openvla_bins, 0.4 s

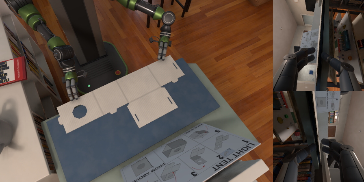R -295 37 875, 29 87 -40, 1 -42 -91, 13, tips 0 -14 143, 12 16 145, -12 16 145. L 130 -168 973, -20 89 -41, -2 42 91, 15, tips 0 16 144, 12 -17 146, -12 -17 146. Base. Camera 826, 1 -42 -91

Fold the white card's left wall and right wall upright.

129 131 127 128 129 130 22 128 121 133 128 132 132 128 132 132 126 131 127 128 128 128 20 128 127 129 128 131 129 128 131 129 128 128 128
